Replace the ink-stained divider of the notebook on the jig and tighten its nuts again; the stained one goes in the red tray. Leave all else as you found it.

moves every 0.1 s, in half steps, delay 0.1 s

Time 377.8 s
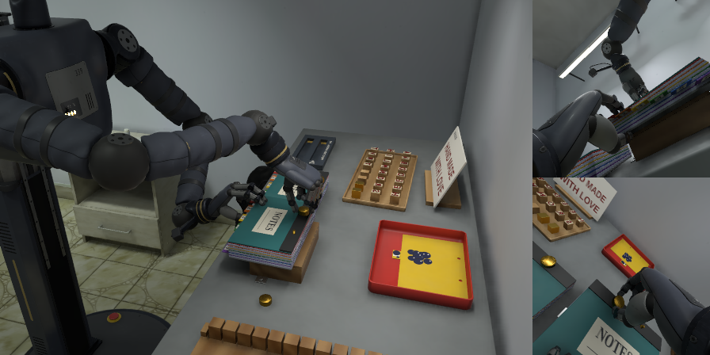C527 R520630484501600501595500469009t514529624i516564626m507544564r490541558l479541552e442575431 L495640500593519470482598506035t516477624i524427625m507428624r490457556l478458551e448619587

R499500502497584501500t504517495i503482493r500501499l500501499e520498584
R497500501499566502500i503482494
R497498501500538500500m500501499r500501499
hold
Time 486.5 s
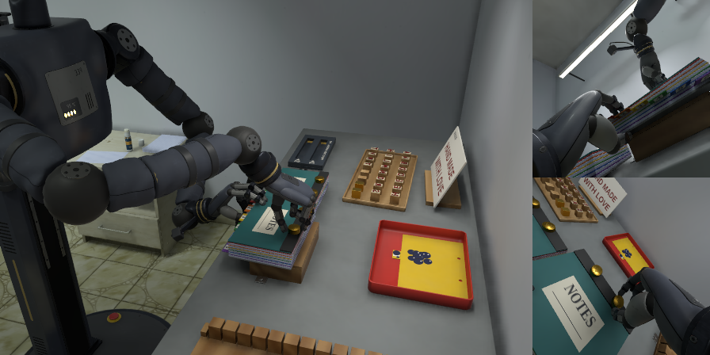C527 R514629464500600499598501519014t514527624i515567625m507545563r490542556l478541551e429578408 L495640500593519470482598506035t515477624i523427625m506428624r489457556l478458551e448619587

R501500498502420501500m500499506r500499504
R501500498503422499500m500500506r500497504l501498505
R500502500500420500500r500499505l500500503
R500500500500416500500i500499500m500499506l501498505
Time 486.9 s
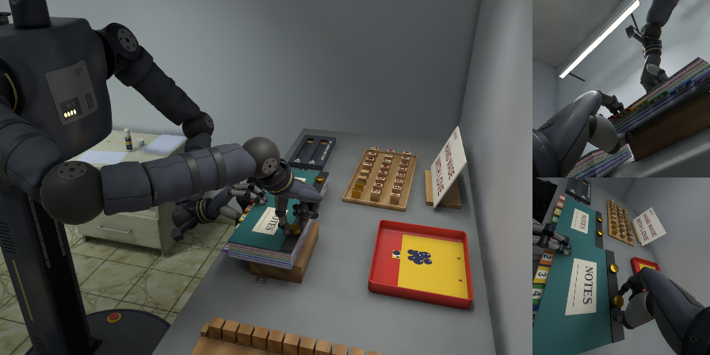C527 R514630464499600499565501576015t515526624i515568625m507545569r491540561l478540556e430578409 L495640500593519470482598506035t515477624i523427625m506428624r489457556l478458551e448619587

R501498503503436499500t500504500i500495500r500501505l500499504
R500500500503468499500
R499500497498492499500i500495500
R500500500498502499500i500496499
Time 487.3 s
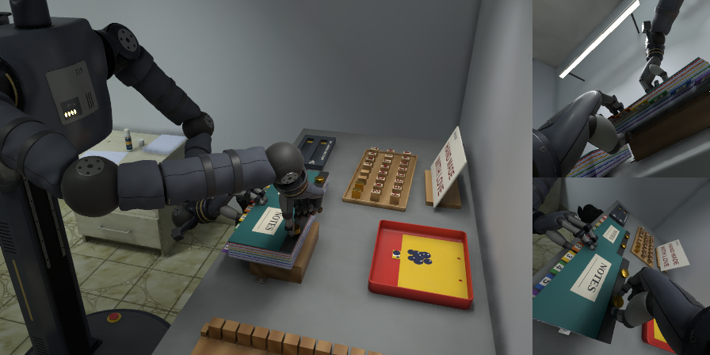C527 R514629464500600500540500592011t515528624i515565626m507543574r491541566l478539559e433578415 L495640500593519470482598506035t515477624i523427625m506428624r489457556l478458551e448619587

R500500500500518500500t500508498i501490497m500500498r499500498l501501498
R501502498500538500500t501515495i502484494m500500497r499500497e484494470
R501500498500556500500t502516495m500500497l501501497
R499500497500568500500t503517495i503484495m500500497r500500497l501500497
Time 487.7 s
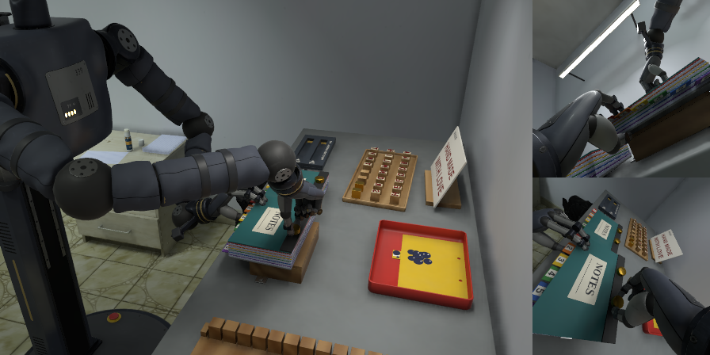C527 R514629464500600500556500583009t514529624i515563625m507543572r490541564l479540558e432578412 L495640500593519470482598506035t515477624i523427625m506428624r489457556l478458551e448619587

R498500499500576500500m500500497r500500497e485492474 Lt508449473
R500500500500578500500m500500497l500500498
R500500500502578501500m500500497r500500497l500500498
R500500500500582500500 Lt507449472
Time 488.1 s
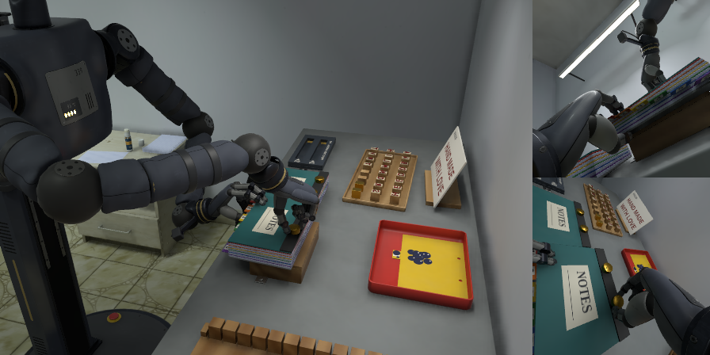C527 R514629464500600500594500534009t515529624i516564625m507543568r490540561l479540555e428576406 L495640500593519470482598506035t515477624i524427625m506428624r489457556l478458551e448619587

R500500500500594500500m500500497r500501497l500501498
R500500500500600500500
R500500500500598500500m500500497r500501498l500501498e536508559
R500500500500592500500
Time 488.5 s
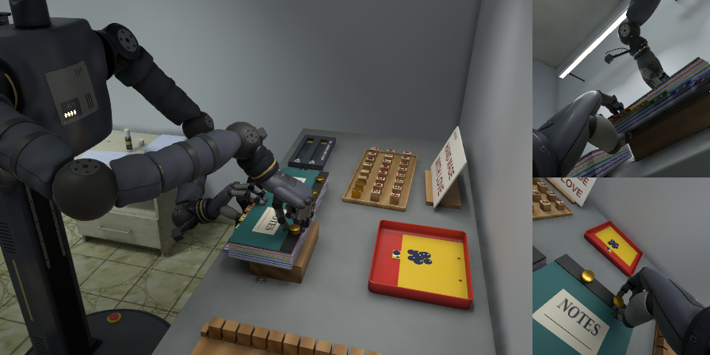C527 R514629464500600501594500466009t515529624i516563625m507543565r490541558l478541552e433578414 L495640500593519470482598506035t515477624i523427625m506428624r489457556l478458551e448619587

R500500500499580502500
R499500502499562502500t502510498i501490497m500501500
R499500502499534502500t500502500i500498500m500500501
Rt500499500i500501500l500500501
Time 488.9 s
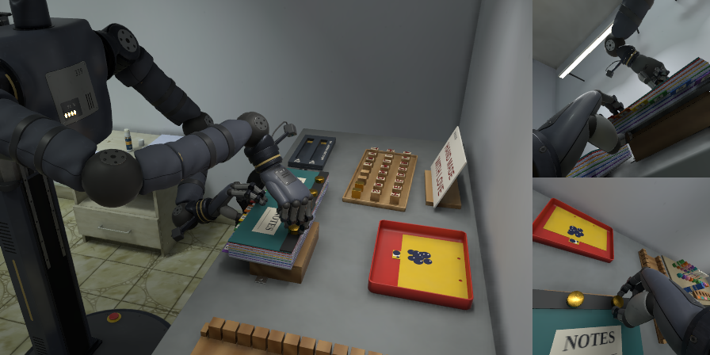C527 R514629464500600501571500429010t515529624i516564625m507544564r490541557l478541552e438580424 L495640500593519470482598506035t515477624i523427625m506428624r489457556l478458551e448619587

R500500500t500498500i500502500
R500500500500480500500t500498500i500502500
R500500500500438500500e479492447
R499500497500404500500
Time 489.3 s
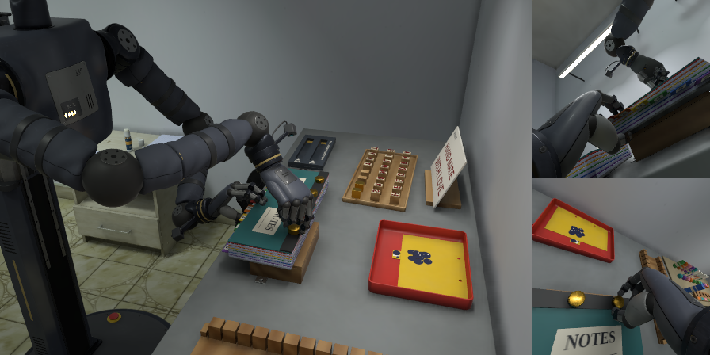C527 R514629465500600500583500444013t514527624i516567626m507543565r490541557l478541552e436579420 L495640500593519470482598506035t515477624i524427625m506428624r489457556l478458551e448619587

R499500497500392500500t501500500i500501500m500500502r500500502l500500501e461484423
R501500498500394500500t501499500m500500506
R500500500500402500500l500500502e474480454
R500500500503410499500i499501500m499500506r500497504l501498503
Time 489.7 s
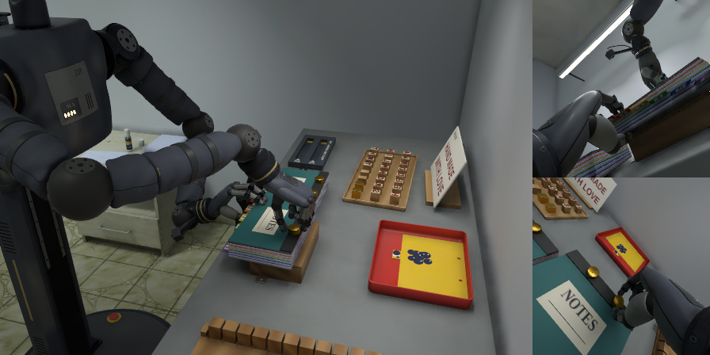C527 R514630464499600499599501516014t515526624i516568626m507543569r490541559l478541553e430576407 L495640500593519470482598506035t515477624i524427625m506428624r489457556l478458551e448619587

R501498498503418499500m499500502l501498504
R501498498502422501500m500500502r500498503
R503498499502424501500m500500502r500500502 Lt508450472
R502500501502422501500l501500502
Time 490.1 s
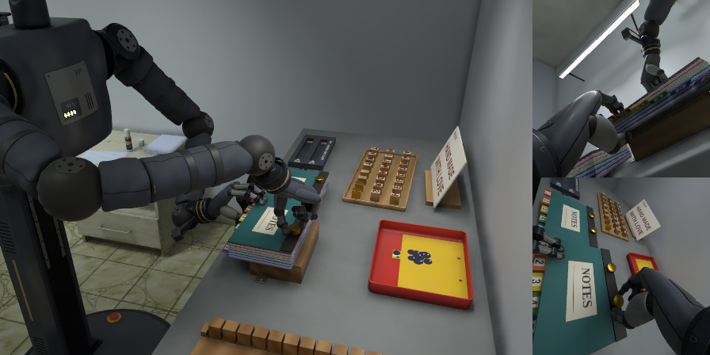C527 R514629464499600499573501568015t515526624i515568626m506543572r490539563l478539557e429576407 L495640500593519470482598506035t515477624i524427625m506428624r489457556l478458551e448619587

R500500500501420498500t500502500i500496499r500502503l500500502
R499500502501442498500t500505500i500494500m500501501
R500500500500474500500i500494500r500501502l500500501
Rt500499500i500498500
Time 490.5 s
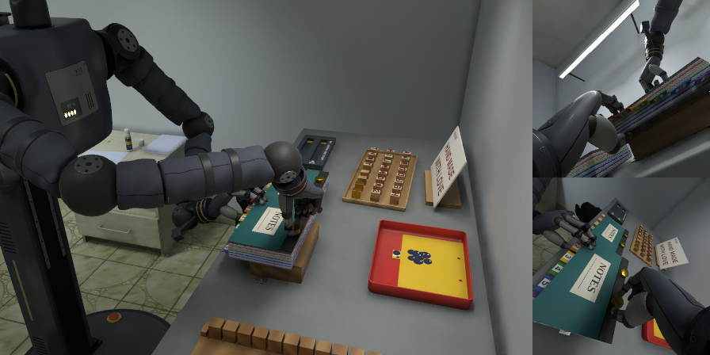C527 R514629464500600500540500592011t515528624i515565626m506544574r490540566l478539559e433577414 L495640500593519470482598506035t516477624i524427625m506428624r489457556l478458551e448619587

R501500498500504500500t500505499i501494498m500500499 Li497525492
R500502500500522500500t501512497i502488496m500500497r500500497l501501498e489494480
R500502500500542500500t502518495i503484495
R499500497500558500500m500500497l501500497
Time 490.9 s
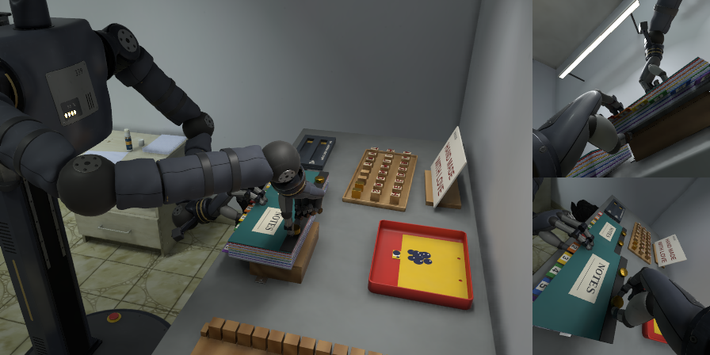C527 R514629464500600500554501584010t515529624i516563625m506544572r490540564l479540558e432576411 L495640500593519470482598506035t515477624i523427625m506428624r489457556l478458551e448619587

R498500499500570500500t502518495i502484495m500500497r500500497l500500498e477500468
R500500500500578500500t503517495m500500497l500500498e479512479
R500500500500580500500m500500497r500500497l500500498
R501500498500580500500t504516495m500500497r500500497l501501498
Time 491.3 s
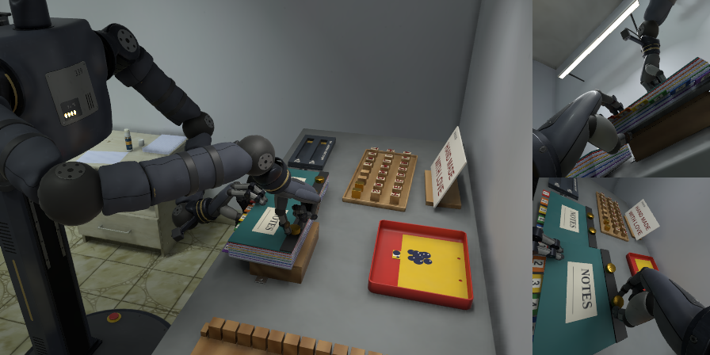C527 R514629464499600500590501544009t514530624i515564625m507544568r490540561l479540555e428577406 L495640500593519470482598506035t515477624i523427625m506428624r489457556l478458551e448619588

R501500498500588500500
R500500500500598500500m500500497r500501497l500501498
R502500501500600500500 Lt507450473
R502500501500598500500m500500497l500500498
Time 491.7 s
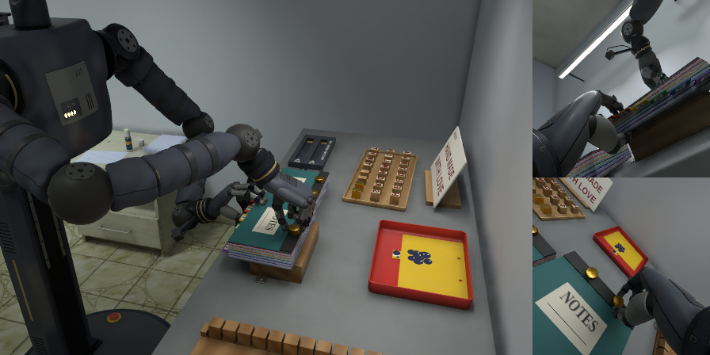C527 R514629464500600501597501477009t515530624i515564625m507544565r491541558l479541553e432580413 L495640500593519470482598506035t515477624i523427625m506428624r489457556l478458551e448619588

R500500500498588499500e535504568
R500500500498576499500m500501498r499501499l500501499
R500500500499552502500
R500500500499524502500
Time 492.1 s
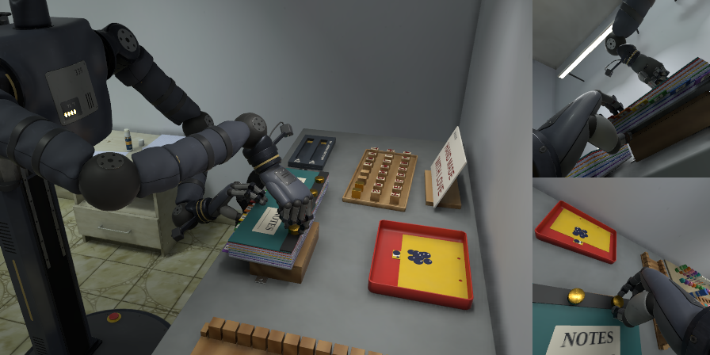C527 R514629464500600500571500430009t515530624i515564625m507545563r490542557l478541552e438581425 L495640500593519470482598506035t515477624i523427625m506428624r489457556l478458551e448619587

Rr500501499l500501499
hold
Li498524493
hold
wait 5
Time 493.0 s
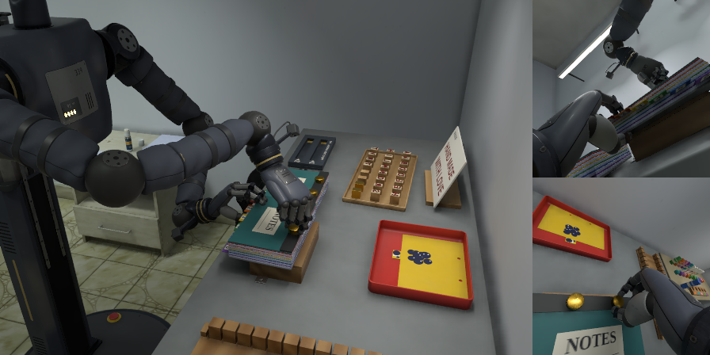C527 R514629464500600500570500428010t515529624i516564625m507545562r490543556l478542551e438581426 L495640500593519470482598506035t515477624i522427625m506428624r489457556l478458551e448619587

hold
Lt507450473
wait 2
Rt502515496i503485495r500501500
R500500500t501507498i501493498 Lt506450473
Rt500499500i500501500r500499500
R500500500500490500500t500498500i499502500r500499500
R500500500500452500500t500497500i500503500 Lm499523490
R500500500502414501500e468490427
R499500497502394501500
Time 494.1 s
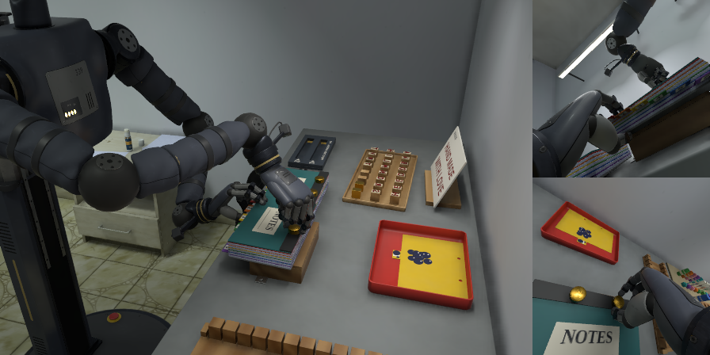C527 R514630465499600500589501455015t515526624i515567625m507545562r490542556l478542551e435580418 L495640500593519470482598506035t515477624i522427625m505428624r489457556l478458551e448619587

R499500497500392500500i500501500m500499503r500499502l500499501 Lt507450473
R500500500501400498500m500498507r500499504l501497503e472480447
R501498503503408499500m500498507l500498504
R500498500502416501500m500499507r500499506l501498506
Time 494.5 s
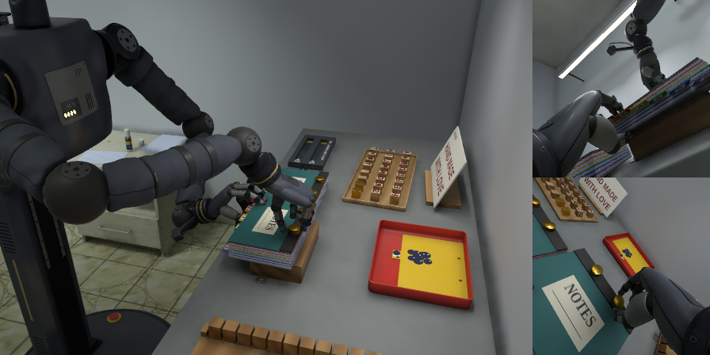C527 R514630465499600499596501527014t515526624i515568625m507543568r490541559l478540553e429576407 L495640499593519470482598506035t514477624i522427625m505428624r489457556l478458551e448619587

R501500498502420501500m500500502
R501498498503424499500m500500502r500500504l501500504
R500500500501422498500m499500502r500500502l500500502
R500500500500418500500r500500502l500500502
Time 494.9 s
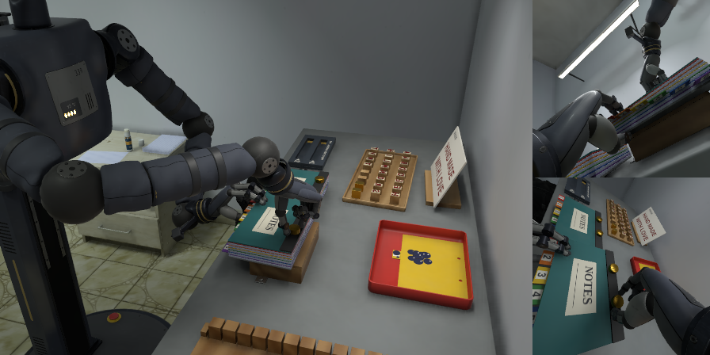C527 R514629464500600500571501570014t515526624i515568625m507543571r490540564l479539558e429577407 L495640499593519470482598506034t514477624i522427625m505428624r489457556l478458551e448619587

R502500501502434501500t500504500i500495500m500501503r500500502
R501500503501466498500m500501502
Rt500504500i500495500
R498500499500500500500t500502500i500497499
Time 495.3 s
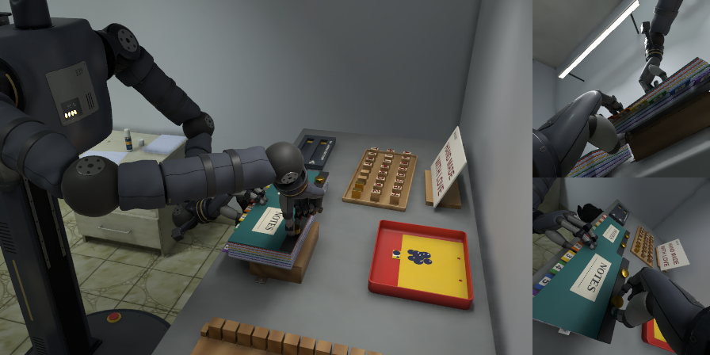C527 R514629465500600500540500592011t515528624i515565626m506543574r490540566l479539560e433578414 L495640500593519470482598506034t514477624i522427625m505428624r489457556l478458551e448619587

R501500498500514500500t501508498i501491497m500500498r500500498l500500498e494490486 Lt507450473
R500500500500536500500t501515496i502485495m500500497r500500497l501500497
R500500500499556502500t502517495i503484495
R498500499500568500500t502517495m500500497r500500497l501501497e477496466
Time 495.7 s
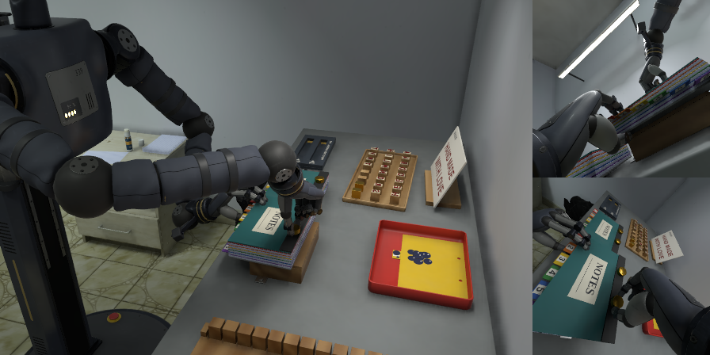C527 R514630465500600500556500583010t514529624i515563625m506543572r490540564l479539557e432577411 L495640499593519470482598506034t514477624i522427625m505428624r489457556l478458551e448619587

R500498500500574500500t503517495i502484495m500500497r500500497
R500500500500578500500m500500497l500500498
R500500500500578500500m500500497r500500497l500500498
R500500500500582500500
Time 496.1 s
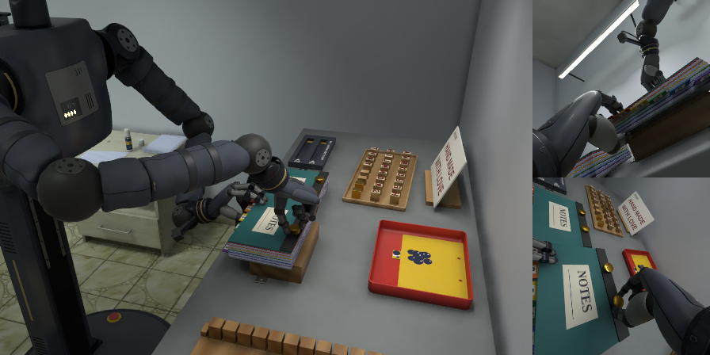C527 R514630464499600499591501542009t514529624i515564625m506544569r491540561l479540555e429575406 L495640499593519470482598506034t514477624i522427625m505428624r489457556l478458551e448619587

R500500500500592500500m500500497r500500497l500501498
R500500500500600500500
R500498500500600500500m500500497r499501498l500501498
R502498501500594500500
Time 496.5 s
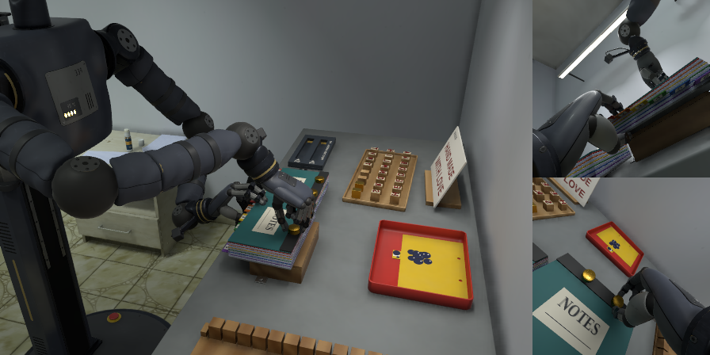C527 R514630464500600500597501476009t514529624i515564625m506544566r491540558l479540553e432577411 L495640499593519470482598506034t514477624i522427625m505428624r489457556l478458551e448619587

R502500501500582500500
R499500502497564501500t502511497i502489497m500501499e524500556
R499498502497536501500t500503499i500498499m500500501
R500498500t500499500i500501500l500500501
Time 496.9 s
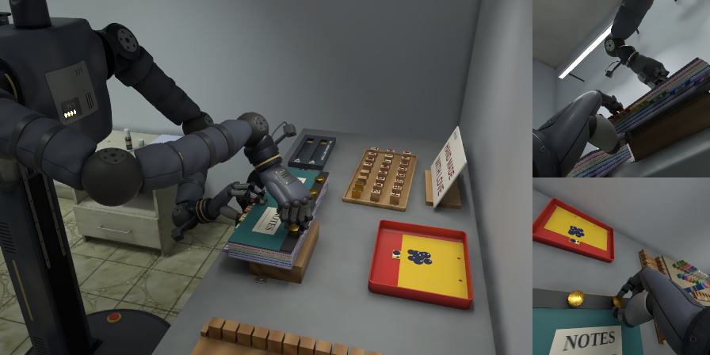C527 R514629464500600500570500429010t514529624i515564625m507544564r490541557l478541552e438579425 L495640499593519470482598506035t514477624i522427625m505428624r489457556l478458551e448619587

Rt500498500i500502500 Lt506450473
R500500500502484501500t501497500i500502500
R500500500502442501500t501498500
R499502497499408502500i500501500e465490424
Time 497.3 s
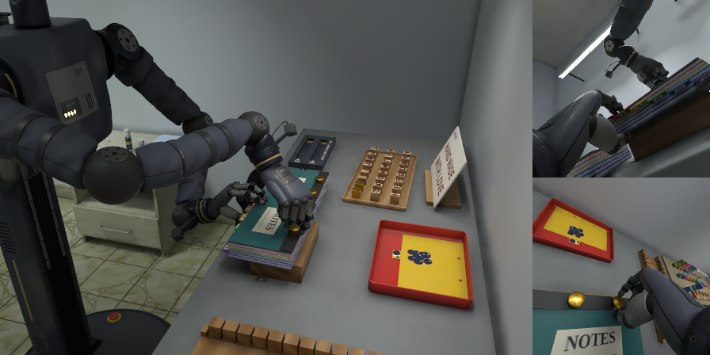C527 R514629465500600500576500435014t514526624i515566625m507544565r490541557l478541552e438579424 L495640500593519470482598506034t514477624i522427625m505428624r489457556l478458551e448619587

R499502497500392500500i500501500m500500502r501499503l500500502
R498500499500392500500i500501500r500499506
R500500500500402500500m500500507l501498503e473478452
R500498500502410501500r500500503l501499503
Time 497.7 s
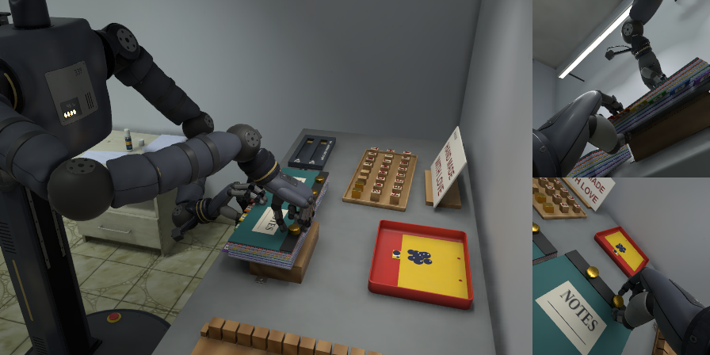C527 R514630464499600499599501514015t515525624i515568625m507543568r490540562l478541555e430575408 L495640499593519470482598506034t514477624i522427625m505428624r489457556l478458551e448619587

R500498500503416499500r500500502l500500503
R500500500503422499500m500500502r500500502l500500503
R501500498502424501500m500500502r500500502
R502500501502422501500r500500502
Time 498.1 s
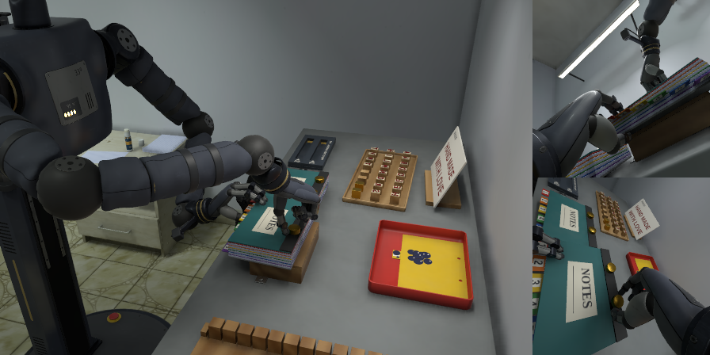C527 R514629464500600499579501562015t515525624i515568625m507543572r490540564l478540558e429574406 L495640499593519470482598506035t514477624i522427625m505428624r489457556l478458551e448619587

R502500501501418498500t500501500i500499500l501499501
R499500502501438498500t500504500i500495500
R499500502500472500500
Rt500504500i500495500
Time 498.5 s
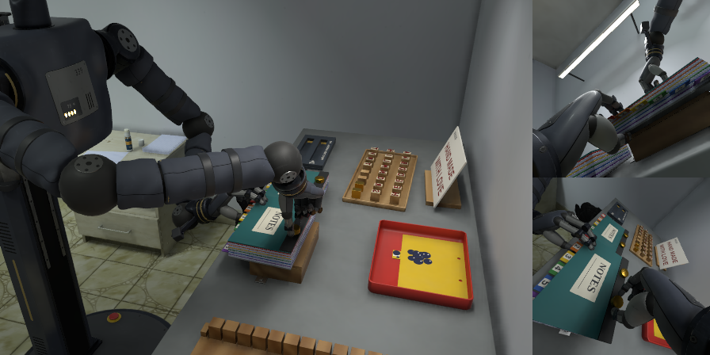C527 R514629465500600500540500592012t515527624i515565626m507543574r490540566l479539559e433577414 L495640500593519470482598506035t514477624i522427625m505428624r489457556l478458551e448619587

R501500498500502500500i501496499
R501500498500518500500t501510497i501490497m500500498r500501498l500501498e491494482
R500500500500540500500t502516495i503484494m500500497r500500497l500500497
R500500500498558499500t502517495i502485495m500500497
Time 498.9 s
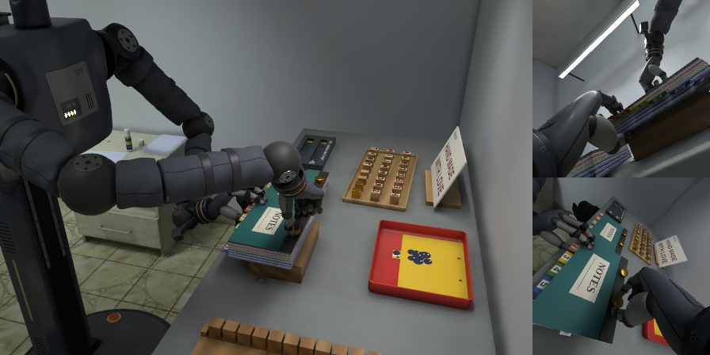C527 R514629464500600500548500588010t515528624i515564625m507543573r490540565l479539558e433577413 L495640499593519470482598506035t514477624i522427625m505428624r489457556l478458551e448619587

R498500499500570500500t502517495i502484495m500500497r500500497l501500498
R498500499500576500500m500500497r500500497l501501498e479504474
R500500500500580500500t503517495m500500497l501501498
R500500500500582500500m500500497r500500497l500500498
